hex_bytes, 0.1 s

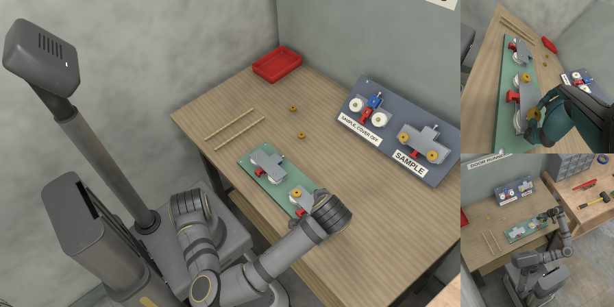R 89 840 451, 0 100 -1, 12 1 99, 11, tips 14 23 91, 14 54 92, 5 38 53. Base. Camera 891, -13 77 62, 99 17 0

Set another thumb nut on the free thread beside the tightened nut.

807809816800800800FFF800800800800800800800800800800800800
